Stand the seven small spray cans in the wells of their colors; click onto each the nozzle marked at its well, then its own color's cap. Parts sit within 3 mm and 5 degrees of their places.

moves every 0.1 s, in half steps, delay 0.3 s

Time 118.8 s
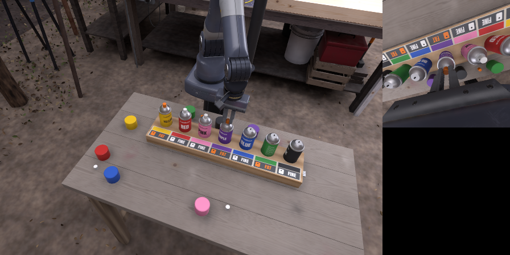C549 R538664408500600499407500538013e532548469

hold
hold
R499510503
R499500503502500499518
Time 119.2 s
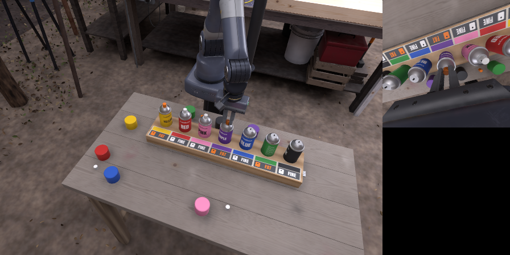C549 R538666408500600499407500538014e533548468

R499498503
R499498503
hold
R498494501500500500504
R498474501
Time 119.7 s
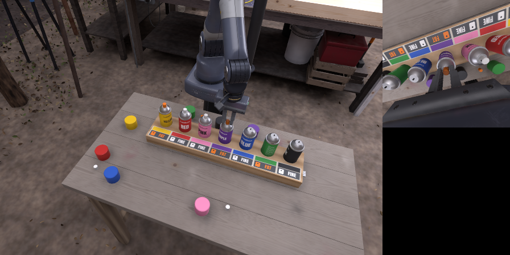C549 R538666408500600500407500538023e532549468

R494450500
R468440496
R439446488
R417474482
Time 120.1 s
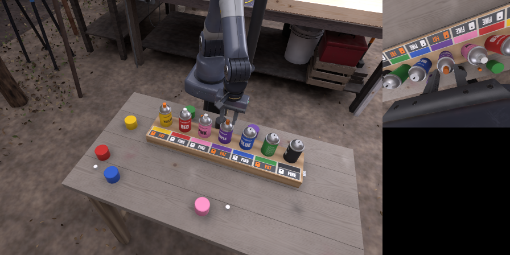C549 R538663408500600500407500538035e532548470

R403502479
R399518478
R399522478
R400524477
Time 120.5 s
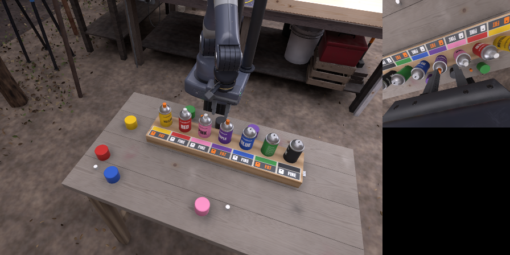C549 R527653405501600499407501538035e529546474

R400526477
R400526477
R399524478
R399524478
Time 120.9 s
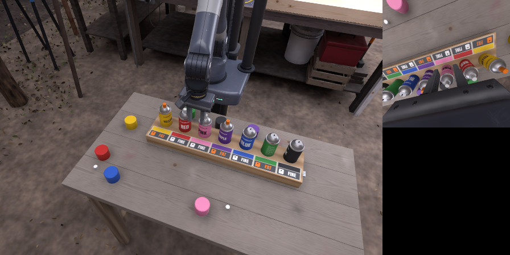C549 R505657401501600500407501538035e521549466

R401524479
R401524479
R400524477
R401524479
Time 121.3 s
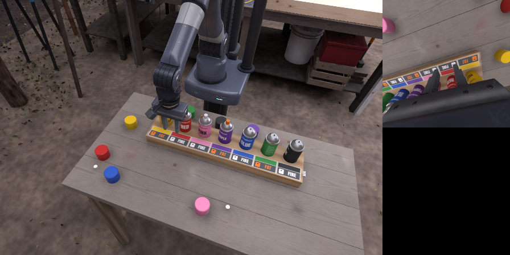C549 R483663396501600500407501538035e511555457

R403524479
R400524477
R401524479
R401524479
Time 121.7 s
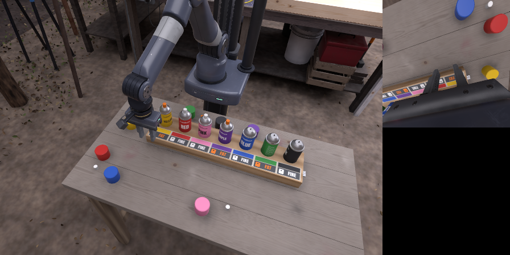C549 R461668391501600500407501538035e498564450

R403524479
R401524479
R404524480
R407536479
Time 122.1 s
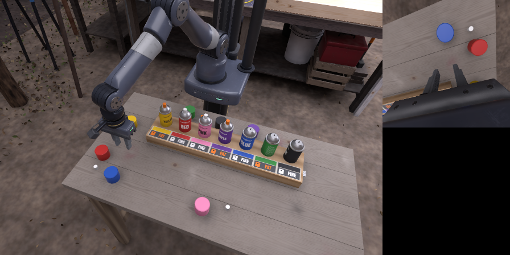C549 R439674386501600500407501538035e486576444

R421548480
R451558490
R480560497
R495548498
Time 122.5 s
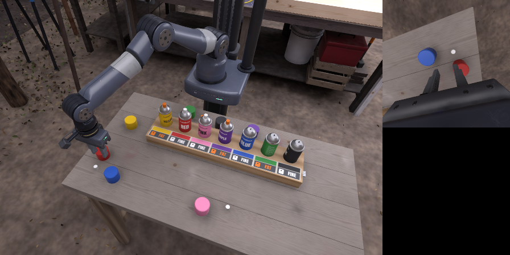C549 R417680381501600500407501538035e473596439

R500532500
R503514501
hold
hold
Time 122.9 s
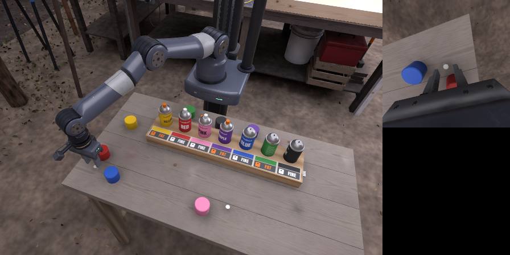C549 R410693379500600500407500538035e467610436

hold
hold
hold
R503496501
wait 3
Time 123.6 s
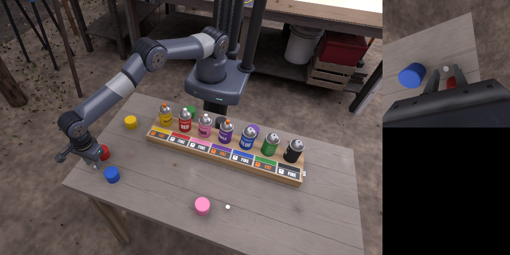C549 R410695379500600500407500538035e467611436

R501500502
R501504502
R503508501
R503510501
R501510502
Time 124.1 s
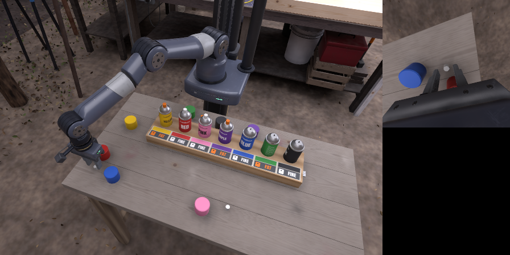C549 R411695379500600500407500538035e468610436

R501510502
R501510502500502500471
R501508502
R501504502
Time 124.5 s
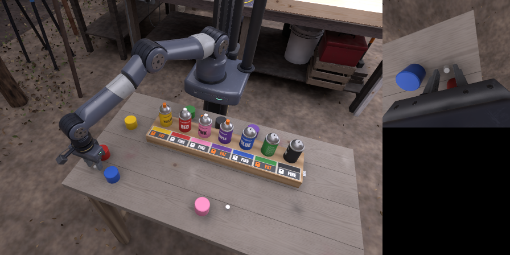C549 R411697379500600500407500538035e467612436

hold
hold
hold
R501480502
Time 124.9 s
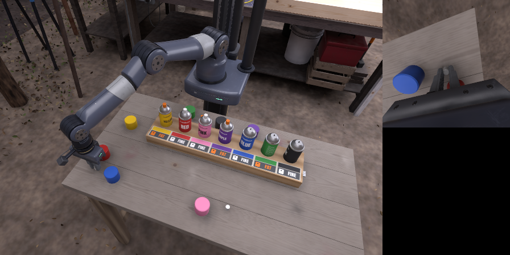C549 R411699379500600500408500538014e467613436

R503458501
R509432501
R521420504
R549420508
R576430513
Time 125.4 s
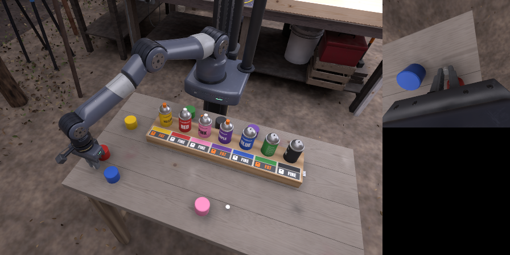C549 R411695379500600500408500538014e468610436

R593448517
R602462517
R605472516
R608476517
